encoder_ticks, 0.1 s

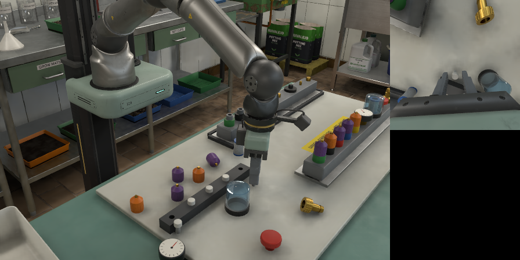R joints 12 55 4 63 -4 62 -37, 700 -114 46, 0 0 -100, 50 -87 0, 32. Torso joints 529. Camera 1079 -722 542, -59 65 -48, 74 68 0
2182,2678,2094,2761,2003,2756,1622,32,529

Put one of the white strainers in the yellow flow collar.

2182,2678,2094,2761,2004,2756,1622,0,529
